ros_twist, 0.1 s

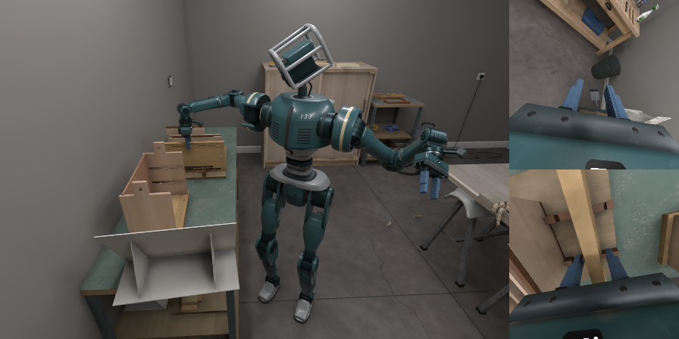R 97 -629 188, -1 1 -100, 81 59 0, 42. L 212 532 342, 79 13 -60, 50 -70 51, 40. Base. Camera 1134 440 840, -74 -45 -49, -52 85 0

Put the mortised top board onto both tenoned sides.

right_twist: {linear: {x: -0.008, y: 0.007, z: -0.080}, angular: {x: 0.00, y: 0.00, z: 0.00}}
right_gripper: {position: 0.042}
left_twist: {linear: {x: 0.000, y: 0.000, z: 0.000}, angular: {x: 0.00, y: 0.00, z: 0.00}}
left_gripper: {position: 0.040}
cmd_vel: {linear: {x: 0.000, y: 0.000}, angular: {z: 0.00}}
